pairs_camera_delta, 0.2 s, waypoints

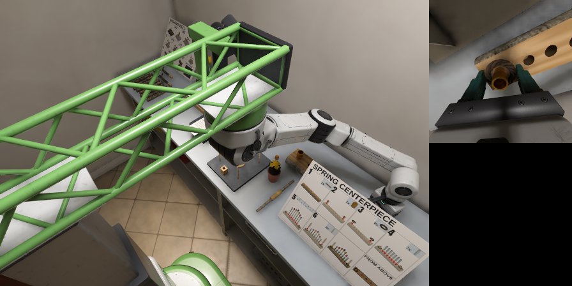R 636 275 1008, 8 65 76, -39 -68 62, 65. Base. Camera 1057, -8 -65 -76

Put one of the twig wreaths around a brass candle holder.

position x=+1 y=+1 z=+0 rotation rx=-0.2 ry=-0.4 rz=+0.3 grip=+13 | base forward=+0 left=+0 turn_left=+0.0
